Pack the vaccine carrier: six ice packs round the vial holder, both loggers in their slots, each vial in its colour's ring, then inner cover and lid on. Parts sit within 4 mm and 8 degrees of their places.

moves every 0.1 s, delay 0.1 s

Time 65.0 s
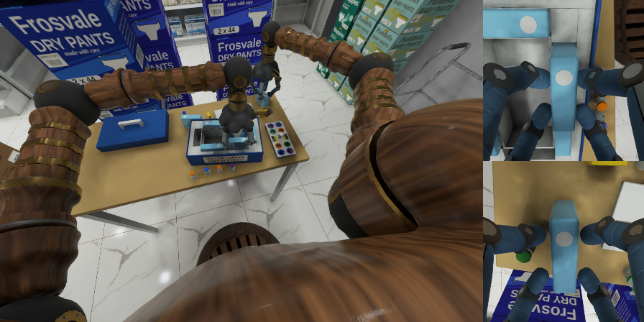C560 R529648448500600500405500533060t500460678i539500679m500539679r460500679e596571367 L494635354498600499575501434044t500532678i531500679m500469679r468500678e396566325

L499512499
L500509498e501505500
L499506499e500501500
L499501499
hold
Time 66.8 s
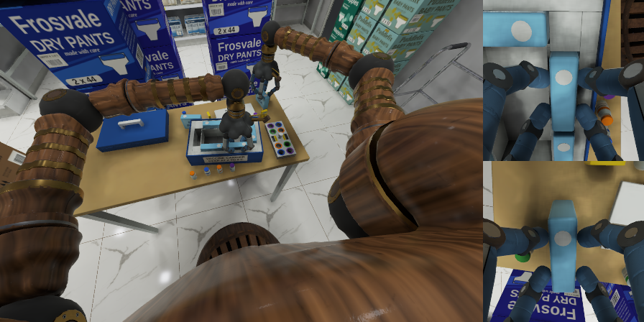C560 R529648448500600500405500533051t500465678i534500679m500535679r465500679e596571367 L494642354500600499575499434046t500533678i532499679m501468679r467500679e394570325

Rt500504500i495500500m500495500r505500500 Lt500502500i502501500m499498500
Rt500501500i497500499m500498499r503500499 Lt500502500m499498500r497499500
Rt500503498i493500497m500493497r507500497 Lr499499500
Rt500506497i489500495m500490495r511500495 Li501500500m500499500
hold
R499493498 L499494499
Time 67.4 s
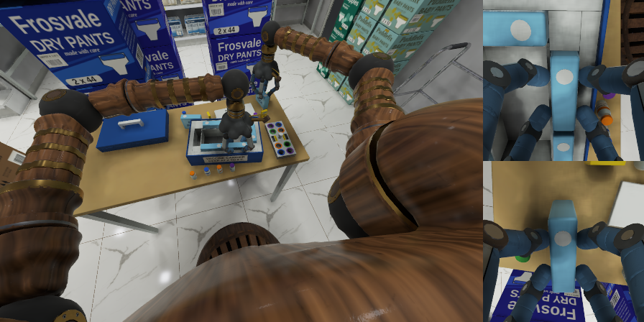C560 R529648448500600500405500533045t500467678i531500679m500531678r468500679e596571367 L494642354500600499575499434052t500536678i535500679m500465679r464500678e394570324

R499484498 L497486500
R497473494500495500500 L489479506t500499500i502500500m500499500
R492465486500487500500 L476477514m500498500
R486465476501482501500e505484498 L465479521t500500501r499500500e478488491
R480470467501479501500e507486498 L459482525e478489489
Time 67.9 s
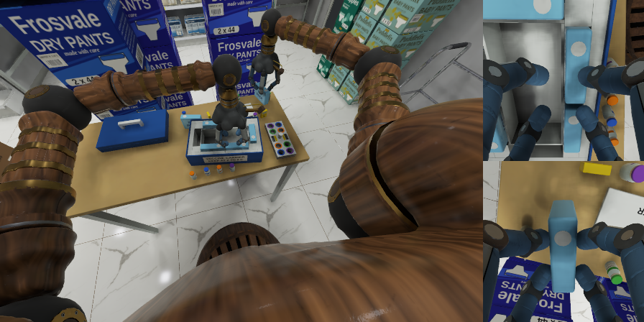C560 R525634442499600501401499516045t500467678i531500679m500531678r469499679e599564366 L484632360500600499575499434053t500536679i536500679m500464679r464500679e387565322

R477477460500478501500e508491496 L458484526t500501500e479492489
R475482458500478501500e505495498 L457486527e480494489
R475484457500478501500e502497499 L457487527501500500500e482495490
R474486456500478502500e501498500 L457488527e485493490
R474488455499478502500e498500501 L457489527
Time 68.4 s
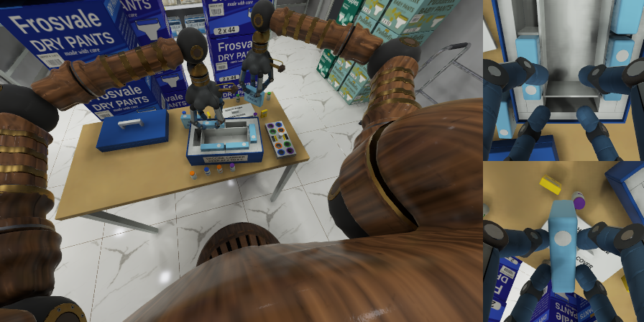C560 R513625422497600502403498478045t500467678i531500679m500531678r469499679e603561364 L463625374501600499575499434054t500537679i537500679m500463679r463500679e378562316

R474489455499478501500e494500503 L457489527
R473490456500478501500i490499496m499492497r509501496e492498504 L457489527
R473490456500478502500e492499504 L457489527
R475491459500480502500e490500505 L460491525
R478494463500482501500 L464494521501500501500
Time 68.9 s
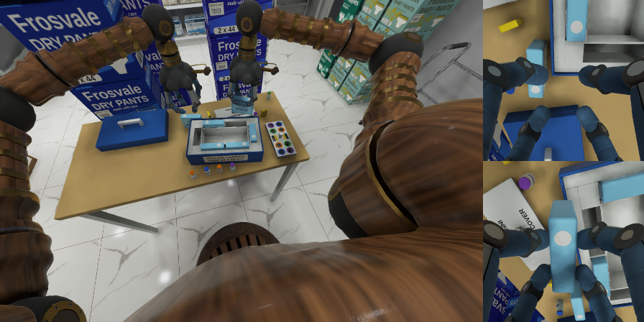C560 R499619398494600501421496439045t500467678i531500679m500531678r469500679e603558364 L439619391501600499575499434054t500537679i537500679m500463679r463500679e372557312

R483498472499486501500 L472498516
R489503482499491501500 L483503510
R495503490499495501500 L491504505
R498501496
hold
